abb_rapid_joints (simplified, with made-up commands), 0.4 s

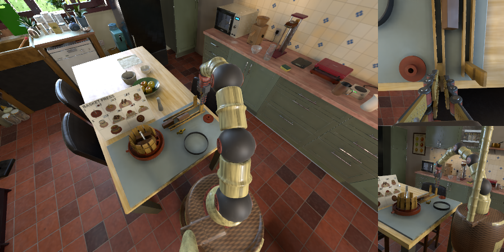R joints 15 40 17 67 0 57 -122, 735 -184 148, 0 0 -100, 96 29 0, 9. Torso joints 356. Base. Camera 50 165 911, 53 -19 -83, -33 -94 0
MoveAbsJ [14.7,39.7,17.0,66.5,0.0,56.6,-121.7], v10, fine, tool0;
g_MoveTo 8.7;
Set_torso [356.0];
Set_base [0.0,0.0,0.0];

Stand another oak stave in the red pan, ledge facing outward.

MoveAbsJ [10.5,32.0,19.3,74.1,0.1,54.5,-124.1], v200, fine, tool0;
g_MoveTo 0.0;
Set_base [0.0,0.1,0.0];
